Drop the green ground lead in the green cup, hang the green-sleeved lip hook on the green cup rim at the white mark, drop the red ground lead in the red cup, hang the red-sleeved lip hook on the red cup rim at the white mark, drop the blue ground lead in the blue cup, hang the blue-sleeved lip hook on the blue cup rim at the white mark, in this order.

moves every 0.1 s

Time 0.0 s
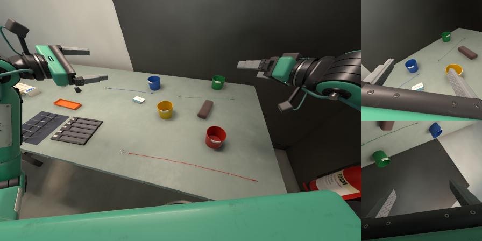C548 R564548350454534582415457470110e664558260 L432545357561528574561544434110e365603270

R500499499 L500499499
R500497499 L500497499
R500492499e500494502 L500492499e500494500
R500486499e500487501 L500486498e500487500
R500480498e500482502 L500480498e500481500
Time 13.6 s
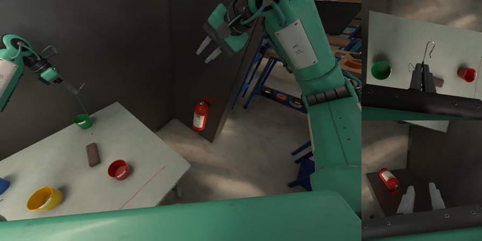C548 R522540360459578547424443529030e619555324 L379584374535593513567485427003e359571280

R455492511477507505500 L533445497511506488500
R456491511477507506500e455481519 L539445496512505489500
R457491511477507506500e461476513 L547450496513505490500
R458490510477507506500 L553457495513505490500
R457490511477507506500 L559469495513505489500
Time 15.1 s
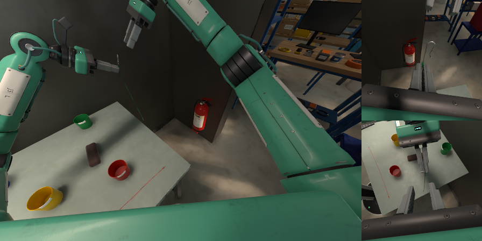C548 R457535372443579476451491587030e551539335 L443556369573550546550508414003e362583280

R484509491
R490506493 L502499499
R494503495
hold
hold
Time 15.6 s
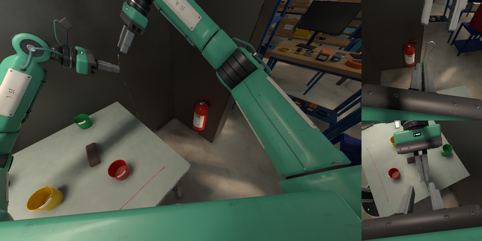C548 R452538370443579476451491587030e548541335 L443556369573550546550508414003e362584280

R502499499
hold
hold
hold
R502499497 L502499498
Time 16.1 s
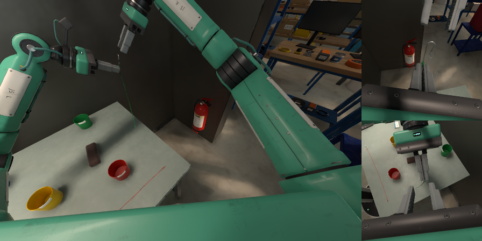C548 R452538370443579476451491587030e548541335 L443556369573550546550508414003e362584280

R503498497
hold
hold
hold
hold
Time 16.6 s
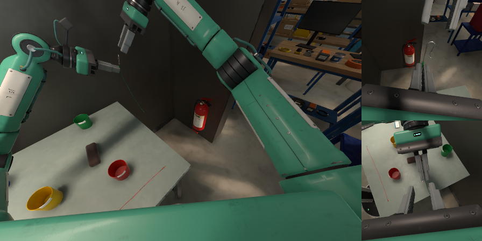C548 R452537370443579476451491587030e549541335 L443556369573550546550508414003e362584280

B500500501
R502499498 B500500506
B500500515
B500500524
B500500532
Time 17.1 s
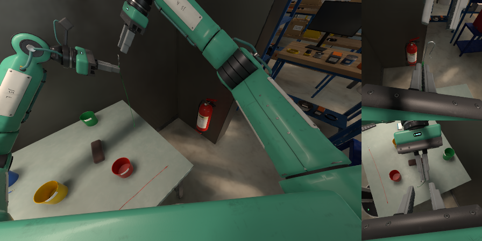C548 R452537370443579476451491587030e550541335 L443556369573550546550508414003e363584282

B500500540
B500500548
B499500554
B499501562
B500501567
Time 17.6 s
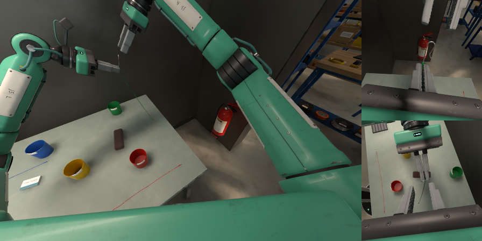C548 R452537370443579476451491587030e551541334 L443556369573550546550508414003e364584284

B500500572
B499500576
B499500579
B500500583
B500500584
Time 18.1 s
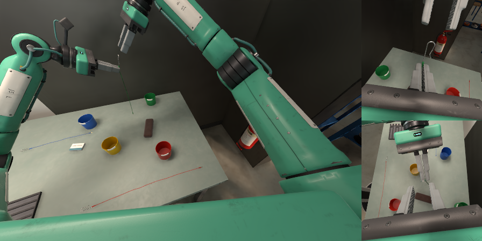C548 R453537370443579476451491587030e552541334 L443556369573550546550508414003e364584285

B500501584
B500501584
B499500583
B499500580
B500500577
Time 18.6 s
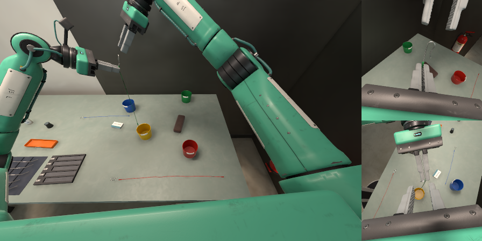C548 R453537370443579476451491587030e552541334 L443556369573550546550508414003e364584284

B500500572
B499500567
B500501562
B500501555
B500500548
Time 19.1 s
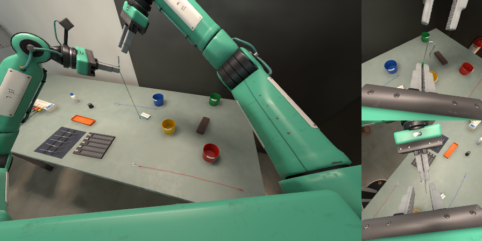C548 R453537370443579476451491587030e551541335 L443556369573550546550508414003e364584283

B499500540
B500500532
B500500524
B500500515
hold
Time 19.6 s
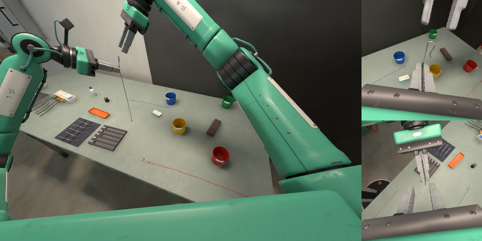C548 R453537370443579476451491587030e549541335 L443556369573550546550508414003e363584281

hold
R502499498
hold
hold
hold
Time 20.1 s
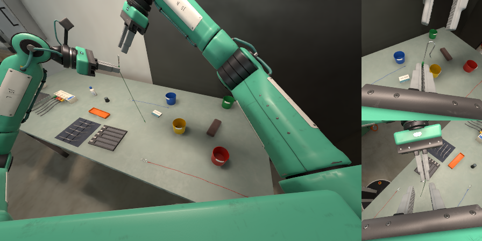C548 R452537370443579476451491587030e549541335 L443556369573550546550508414003e362584280

hold
hold
hold
hold
hold
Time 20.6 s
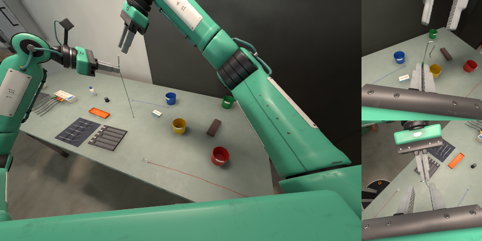C548 R453537370443579476451491587030e549541335 L443556369573550546550508414003e362584280

hold
hold
hold
hold
hold
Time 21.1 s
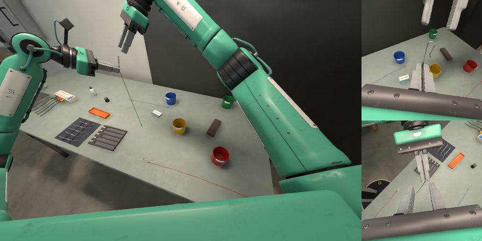C548 R453537370443579476451491587030e549541335 L443556369573550546550508414003e362584280

hold
hold
hold
hold
hold
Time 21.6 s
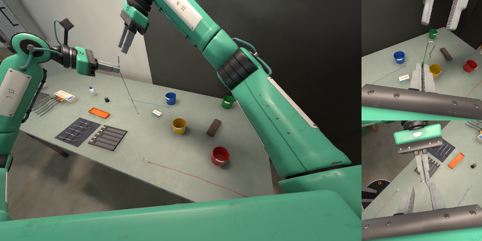C548 R453537370443579476451491587030e549541335 L443556369573550546550508414003e362584280

hold
hold
hold
hold
hold
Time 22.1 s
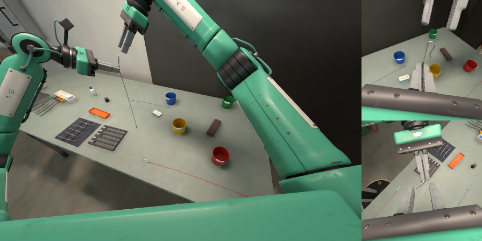C548 R453537370443579476451491587030e549541335 L443556369573550546550508414003e362584280

hold
hold
hold
hold
hold
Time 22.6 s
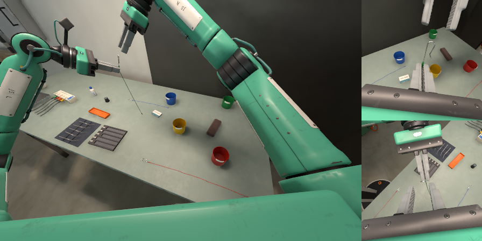C548 R453537370443579476451491587030e549541335 L443556369573550546550508414003e362584280

hold
hold
hold
hold
hold
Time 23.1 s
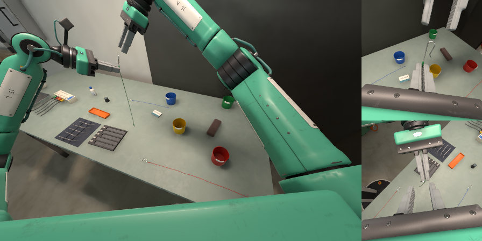C548 R453537370443579476451491587030e549541335 L443556369573550546550508414003e362584280

hold
hold
hold
hold
hold
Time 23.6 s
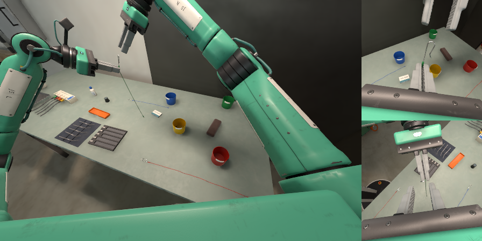C548 R453537370443579476451491587030e549541335 L443556369573550546550508414003e362584280

hold
hold
hold
hold
hold
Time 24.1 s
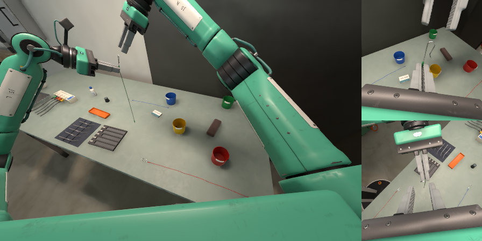C548 R453537370443579476451491587030e549541335 L443556369573550546550508414003e362584280

hold
hold
hold
hold
hold
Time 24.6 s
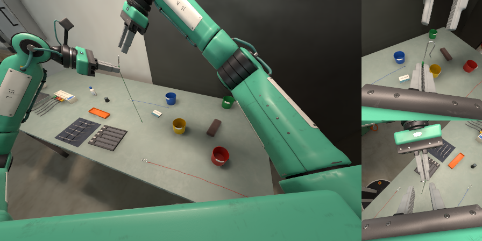C548 R453537370443579476451491587030e549541335 L443556369573550546550508414003e362584280

hold
hold
hold
hold
hold
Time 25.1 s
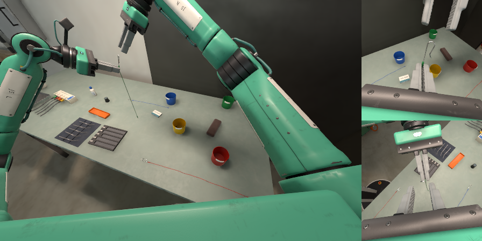C548 R453537370443579476451491587030e549541335 L443556369573550546550508414003e362584280

hold
hold
hold
hold
hold
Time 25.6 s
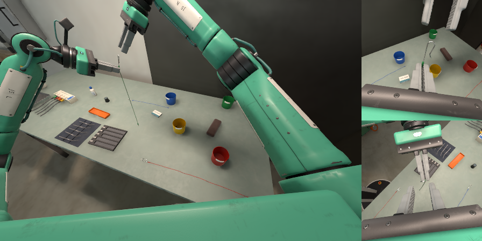C548 R453537370443579476451491587030e549541335 L443556369573550546550508414003e362584280

hold
hold
hold
hold
hold
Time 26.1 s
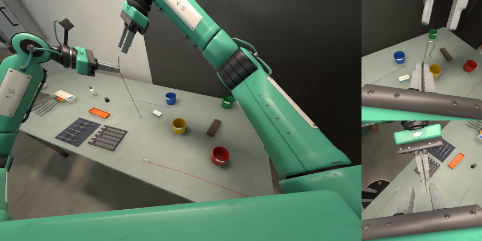C548 R453537370443579476451491587030e549541335 L443556369573550546550508414003e362584280

hold
hold
hold
hold
hold
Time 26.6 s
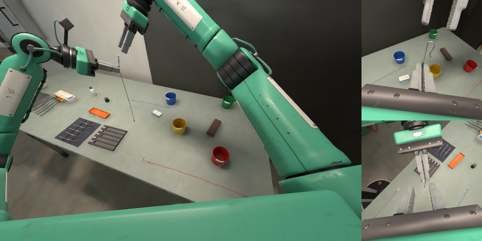C548 R453537370443579476451491587030e549541335 L443556369573550546550508414003e362584280

hold
hold
hold
hold
hold
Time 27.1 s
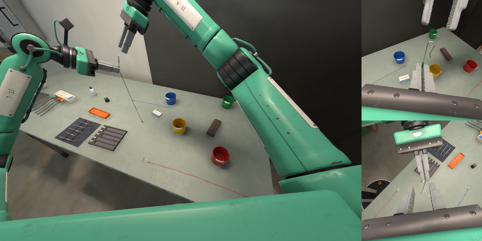C548 R453537370443579476451491587030e549541335 L443556369573550546550508414003e362584280

hold
hold
hold
hold
hold
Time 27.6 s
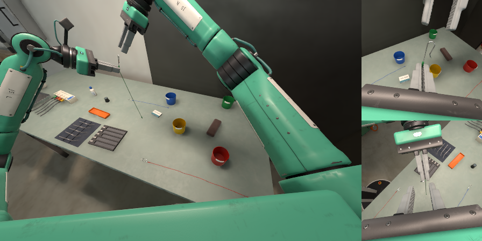C548 R453537370443579476451491587030e549541335 L443556369573550546550508414003e362584280

hold
hold
hold
hold
hold
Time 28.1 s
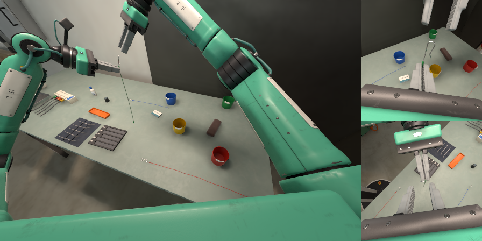C548 R453537370443579476451491587030e549541335 L443556369573550546550508414003e362584280

hold
hold
hold
hold
hold
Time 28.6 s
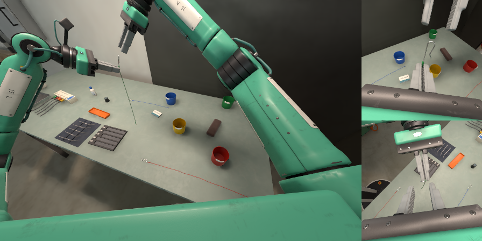C548 R453537370443579476451491587030e549541335 L443556369573550546550508414003e362584280

R501499498500500500496
R499502498501499499500
R495505497502499497500
R491510496502499496500
R489512495502498496500
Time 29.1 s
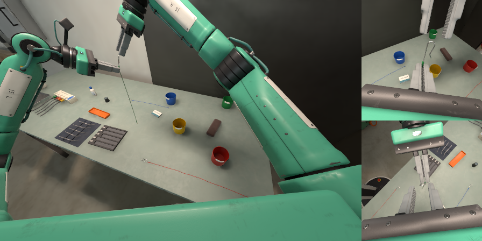C548 R449541369447582477449491586026e546540335 L443556369573550546550508414003e362584280

R491513495
R495509496
R499505497
hold
hold
